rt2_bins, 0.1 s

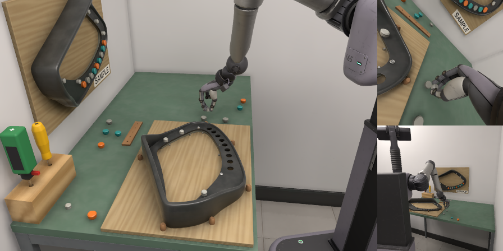R 441 -303 55, 0 0 -100, 76 -64 0, 8, tips 13 29 105, 21 48 106, 5 50 106, -8 35 50. Base. Camera 665 743 583, -13 -86 -49, -99 15 -1

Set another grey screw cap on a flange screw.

0 136 142 129 128 128 132 255 128 128 128 128 128 128 128 128 128 128 128 128 128 128 128
